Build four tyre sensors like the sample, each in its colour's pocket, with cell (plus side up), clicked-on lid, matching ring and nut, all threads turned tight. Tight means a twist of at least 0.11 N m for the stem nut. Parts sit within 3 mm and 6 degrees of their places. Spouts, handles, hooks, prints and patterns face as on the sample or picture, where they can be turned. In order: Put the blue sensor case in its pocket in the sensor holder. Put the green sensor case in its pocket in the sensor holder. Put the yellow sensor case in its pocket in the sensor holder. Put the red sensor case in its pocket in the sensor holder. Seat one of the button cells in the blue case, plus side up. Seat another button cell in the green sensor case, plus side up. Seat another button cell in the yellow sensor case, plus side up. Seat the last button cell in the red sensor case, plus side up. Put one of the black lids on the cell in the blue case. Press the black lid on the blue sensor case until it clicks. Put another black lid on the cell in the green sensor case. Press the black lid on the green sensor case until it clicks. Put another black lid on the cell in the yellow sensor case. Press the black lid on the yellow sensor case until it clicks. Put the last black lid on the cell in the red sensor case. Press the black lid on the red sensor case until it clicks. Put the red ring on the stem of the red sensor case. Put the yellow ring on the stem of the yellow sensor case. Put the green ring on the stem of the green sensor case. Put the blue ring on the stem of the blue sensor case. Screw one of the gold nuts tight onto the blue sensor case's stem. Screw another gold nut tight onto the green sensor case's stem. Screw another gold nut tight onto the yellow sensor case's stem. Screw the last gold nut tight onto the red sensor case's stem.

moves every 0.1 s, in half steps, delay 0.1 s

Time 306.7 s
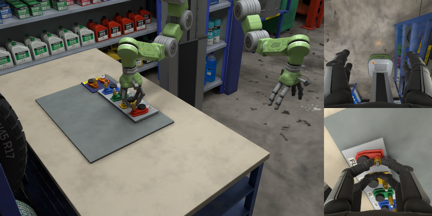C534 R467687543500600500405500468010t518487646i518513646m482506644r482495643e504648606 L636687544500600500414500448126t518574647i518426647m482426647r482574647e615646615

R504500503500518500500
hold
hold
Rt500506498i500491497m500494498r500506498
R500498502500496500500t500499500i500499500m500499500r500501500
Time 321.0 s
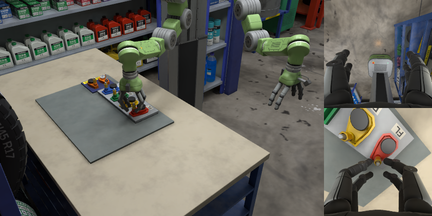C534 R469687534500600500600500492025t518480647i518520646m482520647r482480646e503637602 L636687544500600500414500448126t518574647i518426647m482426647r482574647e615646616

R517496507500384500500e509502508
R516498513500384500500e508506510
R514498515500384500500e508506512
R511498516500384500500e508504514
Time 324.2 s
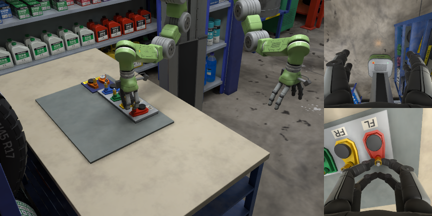C534 R465687537500600500534500406010t518488646i518514646m482505643r482493643e501647601 L636687544500600500414500448126t518574647i518426647m482426647r482574647e615646615

R502500521500626500500e507500516
R506500521500626500500e509502516
R509500520500622500500e511502516
R510500514500608500500e510506514
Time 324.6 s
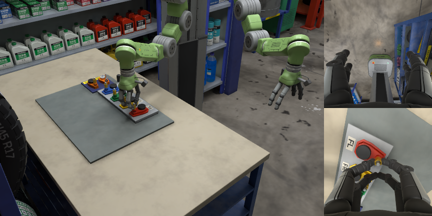C534 R465687541500600500448500415010t518488646i518514646m482505643r482493643e502647604 L636687544500600500414500448126t518574647i518426647m482426647r482574647e615646615

R510500510500588500500e507508507
R507500507500552502500
R503500505500520500500
R500500502500504500500
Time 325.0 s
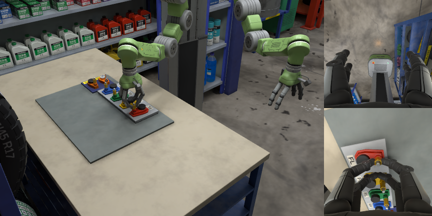C534 R467687542500600500412500452010t518488646i518514646m482505643r482493643e504648606 L636687544500600500414500448126t518574647i518426647m482426647r482574647e615646615

hold
hold
Rt500510496i501486494m500492496r500508496
R500498502500494500500t500503499i500495499m500497499r500503499
R496498499500474500500t500499500i500501500m500501500r500499500
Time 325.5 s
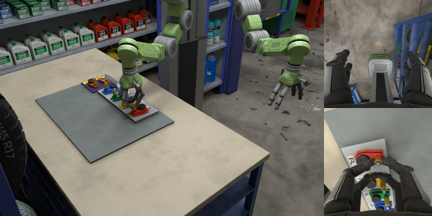C534 R467687542500600500412500453010t518488646i518514646m482505643r482493643e504648606 L636687544500600500414500448126t518574647i518426647m482426647r482574647e615646615

R492498499500450500500t500499500i500501500m500501500r500499500
R491498494500418502500t500499500i500502500m500502500r500498500
R490498490500394502500t500498500i500502500m500502500r500498500
R492498486500382500500t500495500i500506500m500508501r500494501
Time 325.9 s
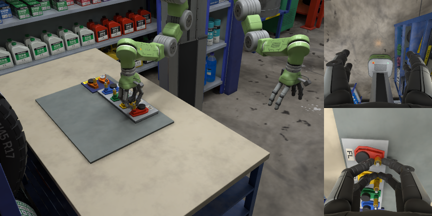C534 R466687541500600500433500426014t519485647i518516646m482507643r482491644e503647605 L636687544500600500414500448126t518574647i518426647m482426647r482574647e615646615

R495498485500380500500t500494500i500505500m500510502r500492502
R499498484500378500500t500494499i500503500m500510502r500492502
R505498485500380500500t500498500m500507502r500494502e499474492
R509496485498378500500r500496501e501472494 Le500494500
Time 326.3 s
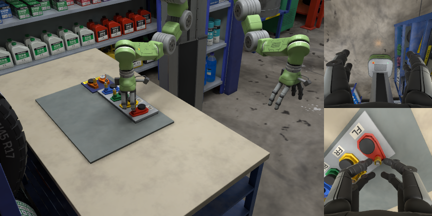C534 R464687538500600500512500401025t519479646i518520646m482516645r482484645e502642603 L636687544500600500414500448126t518574647i518426647m482426647r482574647e615646615

R512496488498382500500t500502500i500498500m500499501r500501501e503478496
R512498492500402500500t500507500i500492500m500496500r500504500e503484496 Le500500500
R509498496500430502500t500511500i500490500m500496500e502490498
R504500501500462500500t500505500i500495500m500495500r500505500e502496500
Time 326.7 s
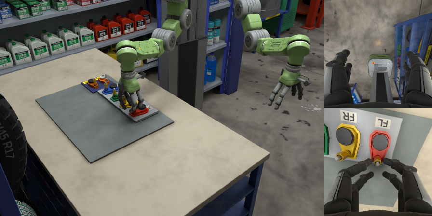C534 R466687535500600500580500440022t519481646i518518647m482517646r482483647e502637602 L636687544500600500414500448126t518574647i518426647m482426647r482574647e615645616

R502498502t500502500m500496500r500504500
Rt500499499i500500499m500496500r500504500
R500498502498506500500t500508497i500489496m500493497r500508497
R497500506498532500500t500519491i500473487m500478488r500523488
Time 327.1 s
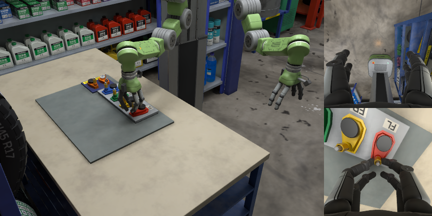C534 R467687534500600500589500454014t519485647i518515647m482512646r482488646e502637601 L636687544500600500414500448126t518574647i518426647m482426647r482574647e615645616

R494500509500562500500t500529484i500461475m500466477r500534477
R492500513500590500500t500530482i500459472m500468477r500532477
R491500517500608500500
R492500519500616500500m500470479r500530479
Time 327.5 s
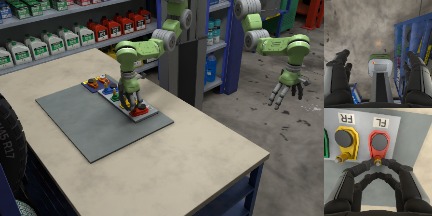C534 R466688535500600500565500424009t519488646i518512646m482505642r482496643e502639602 L636687544500600500414500448126t518574647i518426647m482426647r482574647e615645616

R494502519500618500500t500529483e503520507
R498502520500618500500e504516509
R505502519500614500500
R505502515500588500500
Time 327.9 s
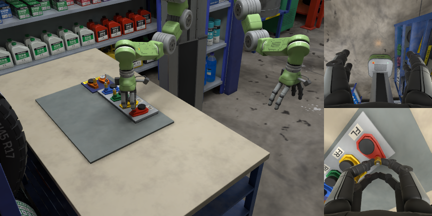C534 R464688539500600500487500401008t518488646i518512646m482505642r482496643e502643604 L636687544500600500414500448126t518574647i518426647m482426647r482574647e615646616

R504502509502558500500
R503504505502528500500
R502502502500510500500
hold
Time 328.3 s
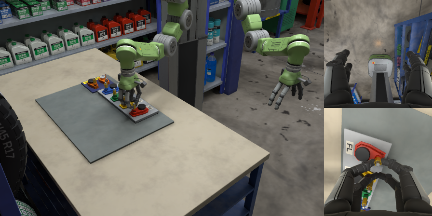C534 R465688541500600500444500417008t517488646i518512646m482505642r482496643e503646605 L636687544500600500414500448126t518574647i518426647m482426647r482574647e615646616

hold
R500500502t501523488i500467481m500476485r500524485
R500498502t500508497i500488495m500491496r500509496
R500496502t500499500i500500501m500501500r500499500
Rt500499500i500501500
R502496502t500499500i500502500m500501500r500499500
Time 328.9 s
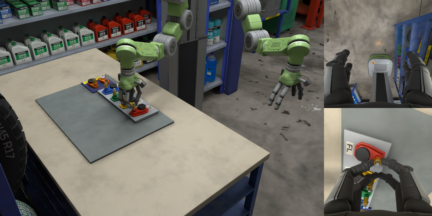C534 R465687541500600500444500417013t517485646i518514647m482507643r482493643e503646605 L636687544500600500414500448126t518574647i518426647m482426647r482574647e615646616

Rt500499499i500502499m500501499r500499499
Rt501495500i500505500m500506501r500493501
Rt501493500i500506500m500509502r500490502
Rt501495501m500510503r500489503
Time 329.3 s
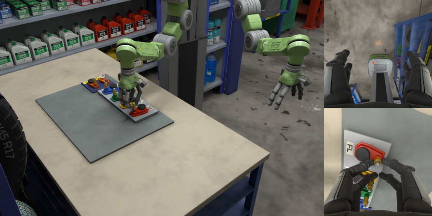C534 R465687541500600500444500417022t517481646i518519647m482512644r482488644e503646605 L636687544500600500414500448126t518574647i518426647m482426647r482574647e615646616

Rm500508502r500492502
R500492502t501500500i500501500r500495501
R499484504m500503501r500497501
R499466508m500502501
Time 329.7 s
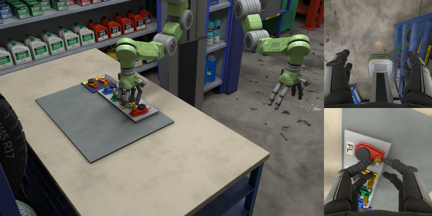C534 R465686541500600500444500417026t518479647i518521647m482519646r482481646e503645605 L636687544500600500414500448126t518574647i518426647m482426647r482574647e615646616

R495450513t500498500i500502500m500503501r500497501e500460502 Le501498496
R489440524t500493500i500507500m500508500r500492500e501450508 Le501498496
R485442536r500493500e502458513
R486454534e500472510 Le500498500
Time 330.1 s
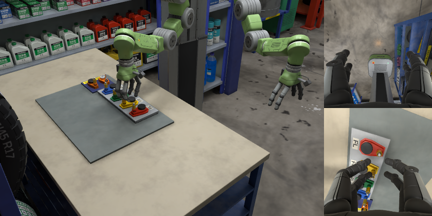C534 R464676544500600500444500417034t519475646i518525647m482524647r482476647e503639606 L636687544500600500414500448126t518574647i518426647m482426647r482574647e615646616

R490468523e499484504
R496484511
hold
hold
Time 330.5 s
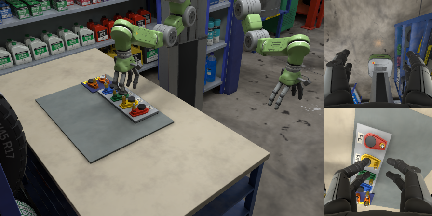C534 R462671548500600500444500417040t519472646i518528647m482528646r482472647e503635608 L636687544500600500414500448126t518574647i518426647m482426647r482574647e615646616

hold
hold
hold
hold
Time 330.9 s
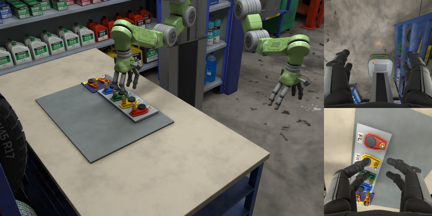C534 R462671548500600500444500417040t519472646i518528647m482528646r482472647e503634607 L636687544500600500414500448126t518574647i518426647m482426647r482574647e615646616

hold
hold
hold
hold
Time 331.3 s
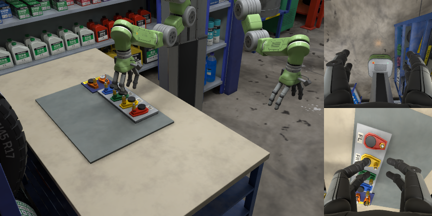C534 R462671548500600500444500417040t519472646i518528647m482528646r482472647e503634607 L636687544500600500414500448126t518574647i518426647m482426647r482574647e615646616

done
